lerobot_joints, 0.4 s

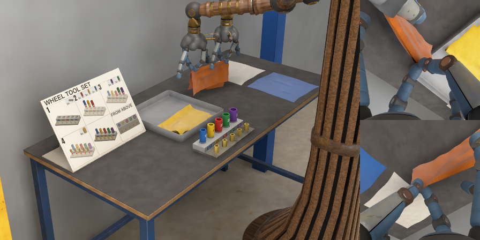R joints 50 56 -98 101 55 -89 53, 622 -186 167, -1 0 -100, 100 1 -1, 0, tips 0 -4 181, 116 0 177, 0 14 182, -116 0 177. L joints -66 65 97 82 -65 -80 -19, 680 -3 167, 0 0 -100, -100 -3 0, 0, tips 0 10 177, 116 0 177, 0 -8 177, -116 0 177. Torso joints 600. Base. Camera -778 1902 1166, 56 -69 -47, -78 -63 0
{"right_j1.pos": 50.0, "right_j2.pos": 55.8, "right_j3.pos": -98.3, "right_j4.pos": 100.9, "right_j5.pos": 54.9, "right_j6.pos": -89.5, "right_j7.pos": 52.8, "right_grip.pos": 0, "right_thumb_x.pos": 0.0, "right_thumb_y.pos": -4.5, "right_thumb_z.pos": 181.2, "right_index_x.pos": 116.2, "right_index_y.pos": 0.0, "right_index_z.pos": 177.1, "right_middle_x.pos": 0.0, "right_middle_y.pos": 13.7, "right_middle_z.pos": 182.0, "right_ring_x.pos": -115.7, "right_ring_y.pos": 0.1, "right_ring_z.pos": 176.9, "left_j1.pos": -65.5, "left_j2.pos": 64.5, "left_j3.pos": 97.5, "left_j4.pos": 82.5, "left_j5.pos": -64.9, "left_j6.pos": -79.9, "left_j7.pos": -19.3, "left_grip.pos": 0, "left_thumb_x.pos": 0.0, "left_thumb_y.pos": 10.0, "left_thumb_z.pos": 177.4, "left_index_x.pos": 116.0, "left_index_y.pos": 0.1, "left_index_z.pos": 176.7, "left_middle_x.pos": -0.3, "left_middle_y.pos": -7.9, "left_middle_z.pos": 176.6, "left_ring_x.pos": -115.9, "left_ring_y.pos": -0.1, "left_ring_z.pos": 177.2, "t1.pos": 600.4, "forward.pos": 0.0, "left.pos": 0.0, "turn_left.pos": 0.0}

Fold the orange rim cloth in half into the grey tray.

{"right_j1.pos": 45.3, "right_j2.pos": 57.4, "right_j3.pos": -94.7, "right_j4.pos": 100.1, "right_j5.pos": 57.4, "right_j6.pos": -92.1, "right_j7.pos": 53.2, "right_grip.pos": 0, "right_thumb_x.pos": 0.0, "right_thumb_y.pos": 26.1, "right_thumb_z.pos": 161.4, "right_index_x.pos": 115.8, "right_index_y.pos": 0.0, "right_index_z.pos": 177.3, "right_middle_x.pos": 0.3, "right_middle_y.pos": -29.5, "right_middle_z.pos": 149.9, "right_ring_x.pos": -116.0, "right_ring_y.pos": 0.1, "right_ring_z.pos": 176.3, "left_j1.pos": -63.9, "left_j2.pos": 65.9, "left_j3.pos": 96.1, "left_j4.pos": 85.7, "left_j5.pos": -65.8, "left_j6.pos": -82.5, "left_j7.pos": -20.2, "left_grip.pos": 0, "left_thumb_x.pos": 0.0, "left_thumb_y.pos": -10.8, "left_thumb_z.pos": 163.1, "left_index_x.pos": 116.0, "left_index_y.pos": 0.1, "left_index_z.pos": 176.6, "left_middle_x.pos": -0.2, "left_middle_y.pos": 22.2, "left_middle_z.pos": 153.1, "left_ring_x.pos": -115.7, "left_ring_y.pos": -0.1, "left_ring_z.pos": 177.4, "t1.pos": 601.5, "forward.pos": 0.1, "left.pos": 0.0, "turn_left.pos": 0.0}
